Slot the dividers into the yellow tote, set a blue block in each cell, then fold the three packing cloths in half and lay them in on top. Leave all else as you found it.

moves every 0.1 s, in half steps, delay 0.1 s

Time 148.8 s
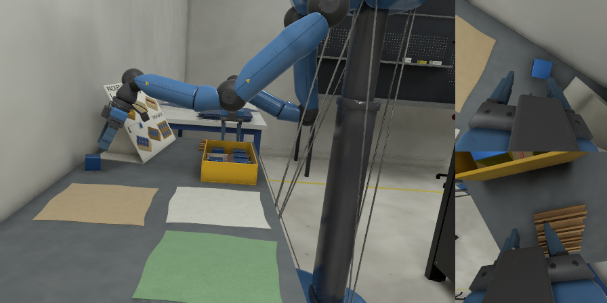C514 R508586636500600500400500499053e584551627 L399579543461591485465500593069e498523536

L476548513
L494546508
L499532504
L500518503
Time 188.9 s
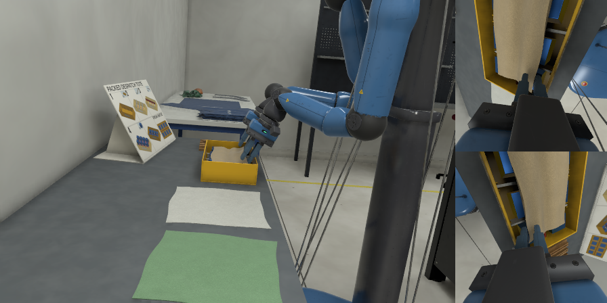C514 R520582593457590500410457499014e624527577 L520582547456590500590544501014e588533479

R509482501500500497500 L508484499
R507482500 L506482499500500497500
R504482501500500497500 L504480501501500496500
R504482501501500496500 L504482501501500496500
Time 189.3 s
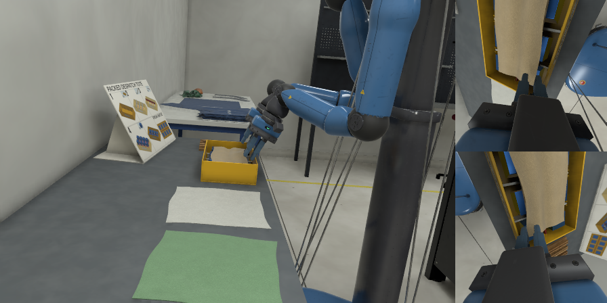C514 R522578594458591500409458499014e625526577 L522578547458591500591542501014e589533479

R503480500501500496500 L503482500498500496500
R500480500499500494500 L500480500499500494500
R498480499499500494500 L500480500
R497480500501500496500 L499480502501500496500
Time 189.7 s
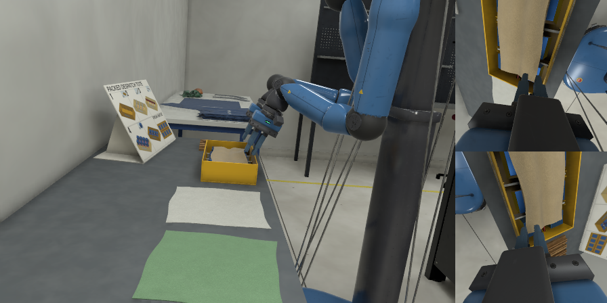C514 R522574593462592499408462500014e623527577 L522574547461592500592539501014e588533480

R498484499501500496500 L497482500501500496500
R498486499501500496500 L498486499501500496500
R500490500 L500490500500500497500
R500494500 L500494500
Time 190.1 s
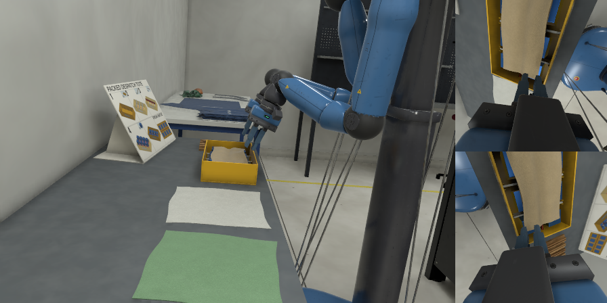C514 R522571593464593500407464499014e621528578 L522571547464593500593536501014e587533482

R500496500
L500498500
hold
L500500500
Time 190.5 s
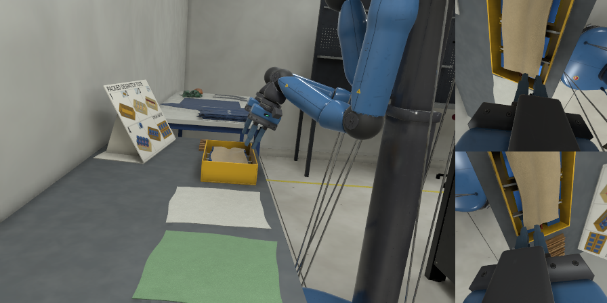C514 R522570593464593500407464499014e620528578 L522570547464593500593536501014e587533482

L500500497
R497500490500500497500 L497500490500500497500
R492500480499500494504 L492500480501500496504
R485502462500500493500 L485502462500500493500
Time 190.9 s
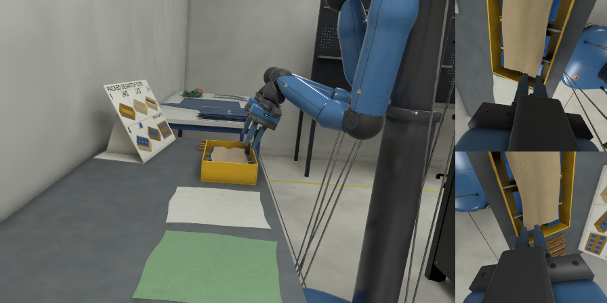C514 R521571590467594500406467500014e619529580 L521571544466594500594534501014e587533481

R478502445500500493507 L479502443499500492507
R471500430500500490500 L472500429500500490500
R468500421499500487511 L468500421499500487504
R467500418499500484500 L467500418499500487500
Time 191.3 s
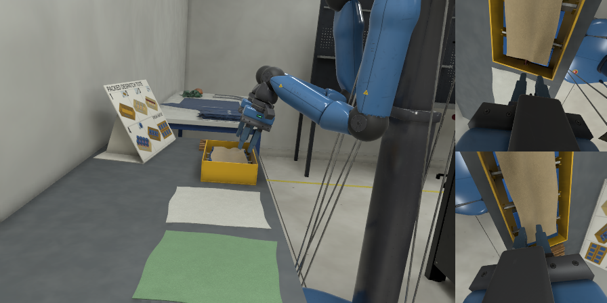C514 R514571575475597500403475500025e608531586 L515571528475597500597525501026e589533478

R467502418499500484504 L468502416499500487504
R467502418499498487500 L468502416499500487500
R470500418499498487504 L468500416499500487504
R474500415498500489500 L474502415498498489500
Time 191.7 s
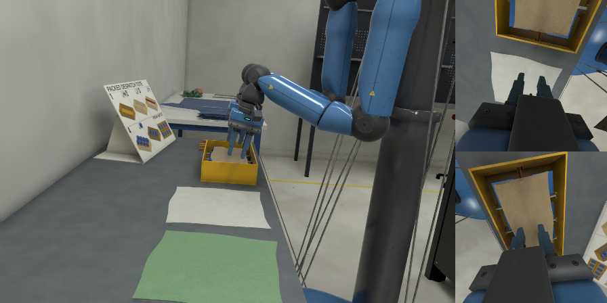C514 R507571556485599500401485499033e591533584 L508571509485599500599515501034e588533478

R480502415500500490504 L481504413500498490504
R484504412499500492500 L485504414499500492500
R486504412499500492504 L486504412499500492504
R486504412499498492500 L486504412499500492500
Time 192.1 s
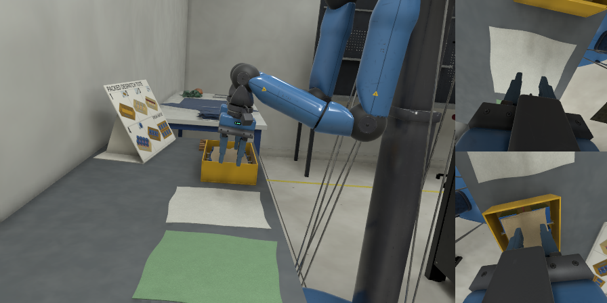C514 R504572537491600500400491499041e578532577 L504572490492600501600508501042e586533477

R485504414499498492505 L488504410499498492504
R485504414499500492500 L486504412497498493500
R487504415499500492503 L488506413497500493504
R487508418500498493500 L487508418499500492500
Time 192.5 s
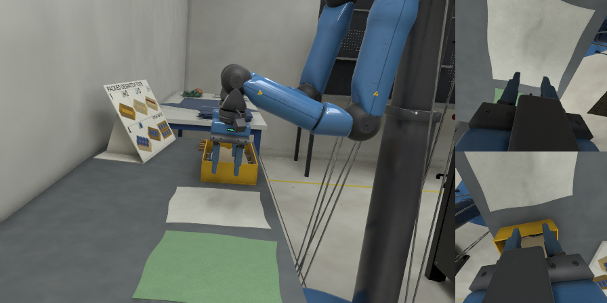C514 R501574518498600500400498499049e567528567 L502574471498600500600502501050e582533476

R489516426499498494500 L489514426500500493500
R493532451498500496500 L493532451
R498544479 L496546478498500499500
R501540496 L501542496
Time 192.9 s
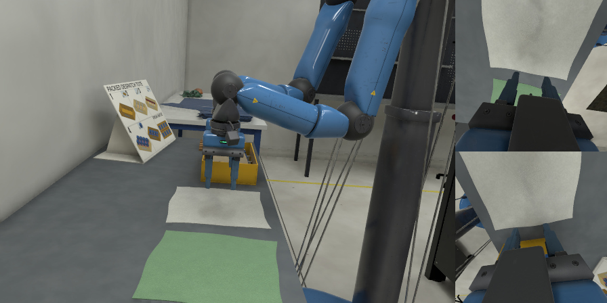C514 R499580509501600500400501498049e561525560 L500580461501600501600499501050e578532474

R502526501 L502526501
R502512501 L502512501
hold
hold
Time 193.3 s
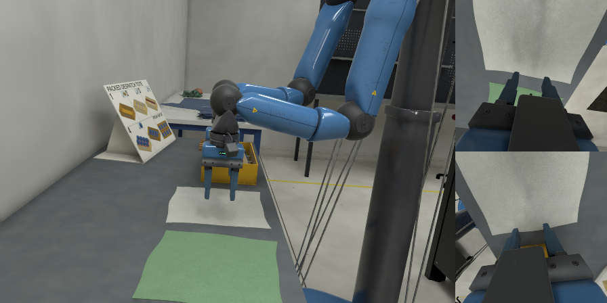C514 R499584509500600500400500498049e561525560 L500584462500600500600500501050e578532474

hold
R499504502 L499504502
R499510502 L500508503
R499518502 L500518503500498500500
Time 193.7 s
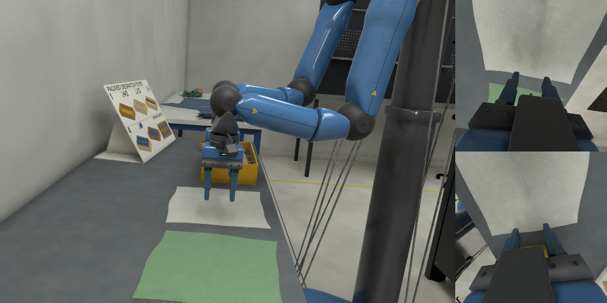C514 R499585509500600500400500498049e561525560 L500585462500600500600500501050e579532474

R499528502 L500528503
R500536503 L499534502
R499538502500498500500 L499538502
R499536502 L500536503
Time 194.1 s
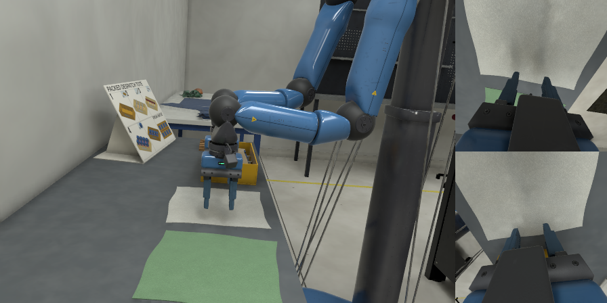C514 R499593510500600500400500497049e561525560 L500593462501600500600499502050e579532475

R498530503 L502530501
R500522503502500501500 L502520501
R502512501 L500512500499498502500
L500506500
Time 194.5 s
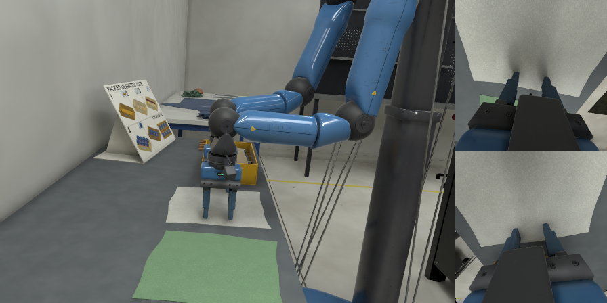C514 R499597510500600500400500497049e560524559 L500597462500600500600500503050e579533475

R500500500 L500502500500500500500
hold
L500498500
R500500500
R500502500 L502502501
L500504500
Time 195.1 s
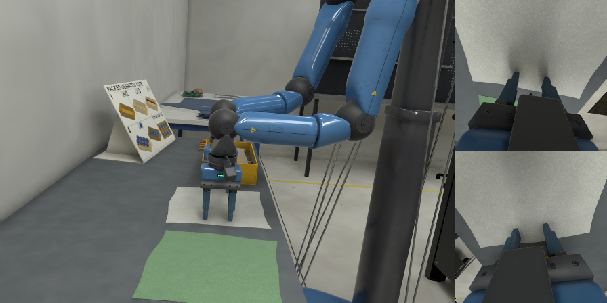C514 R499598510500600500400500497049e560524559 L500597462500600500600500503050e579533475

R500502500 L500506500
R502504501 L500506500
L500506500
hold
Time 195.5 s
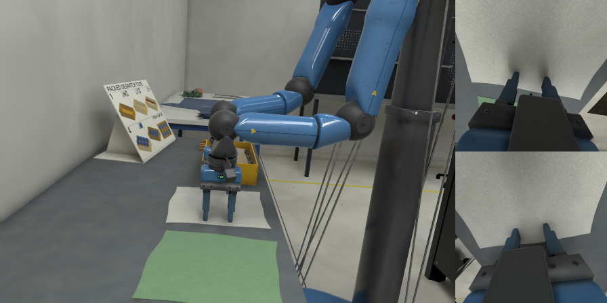C514 R499598510500600500400500497049e560524559 L500598462500600500600500503049e579532475

R500504500
hold
R500506500
R500506500500500500496 L500506500500500500496
hold
R500504500
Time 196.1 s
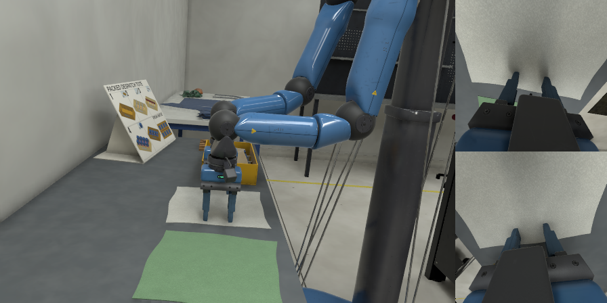C514 R499598510500600500400500497049e560524559 L500598462500600499600500503049e579532475

hold
hold
hold
R500506500500500500495 L502504501501500498494
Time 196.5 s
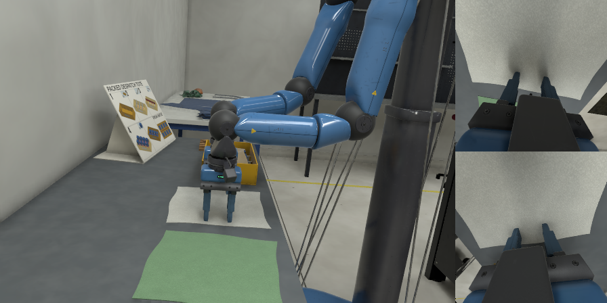C514 R499598510500600500400500497042e560524559 L500598462500600499600500503042e579532475

L500506500
R499506502500500500494 L500506500500500500496
hold
R500504500500500500495 L503506500501500498495
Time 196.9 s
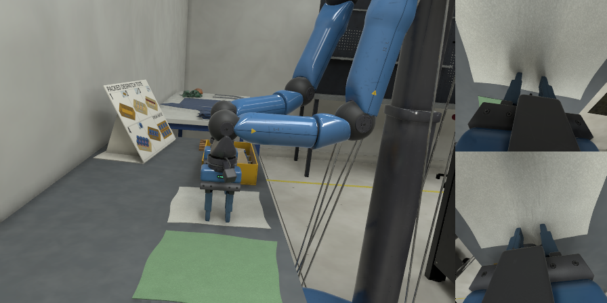C514 R499598510500600500400500497033e560524559 L500598462500600499600500503034e579532475

hold
R497506500500500500495 L500508500500500500494
hold
R500504500500500500495 L503506500501500498495
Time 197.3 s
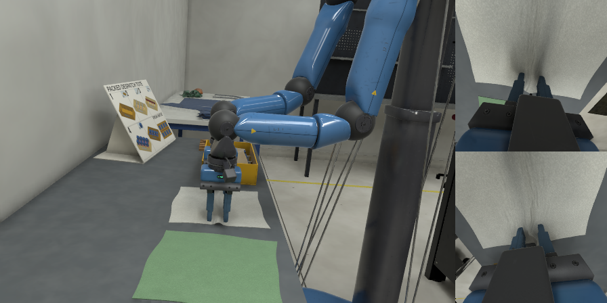C514 R499598510500600500400500497025e560524559 L500598462500600499600500503025e579532475

hold
R497504500500500500495 L500506500500500500496
hold
R500504500500500500495 L502506501500500500494
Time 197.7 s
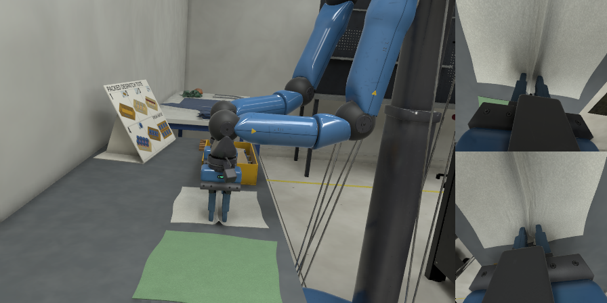C514 R499598510500600500400500497016e560524559 L500598462500600499600500503017e579533475

hold
R500504500500500500496 L500506500501500498495
hold
R500506500500500500496 L500506500501500498497
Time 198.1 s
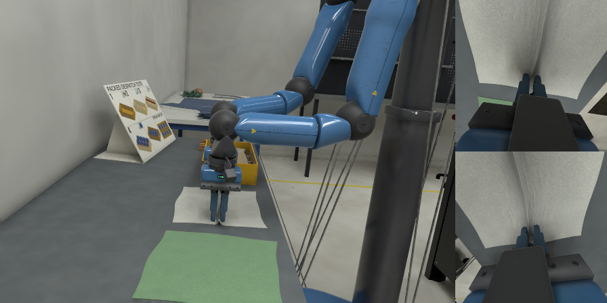C514 R499598510500600500400500497010e560524559 L500598463500600500600500503009e578532475

hold
R499504502500500500497 L503506500500500500497
L503508500
L503508500501500498503
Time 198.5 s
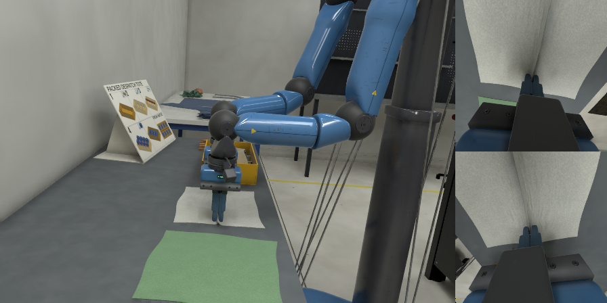C514 R499598510500600500400500497005e560524559 L500598463499600499600501503004e579532475

R500506500
L503508500500500500495
hold
hold
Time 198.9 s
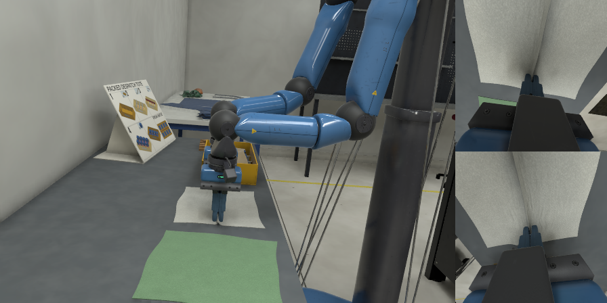C514 R499598510500600500400500497005e560524559 L500598463499600499600501503003e579533475

hold
hold
L501506498
hold
R500504500
hold
hold
R500506500
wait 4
R500504500
hold
hold
R500506500
hold
hold
hold
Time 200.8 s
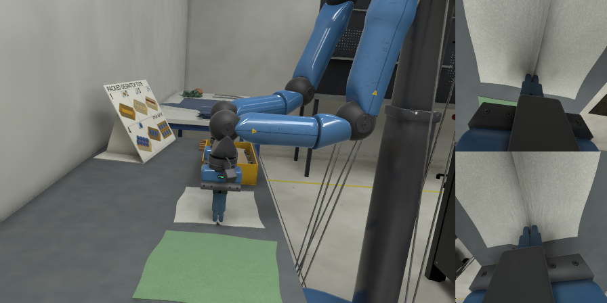C514 R499598510500600500400500497005e560524559 L500598463499600500600501503003e579533475

hold
hold
R500504500
hold
hold
R500506500
hold
hold
hold
hold
hold
hold
R500504500
hold
hold
R500506500
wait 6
R500504500
hold
hold
R500506500
hold
hold
hold
hold
hold
R500504500
hold
hold
R500506500
hold
hold
hold
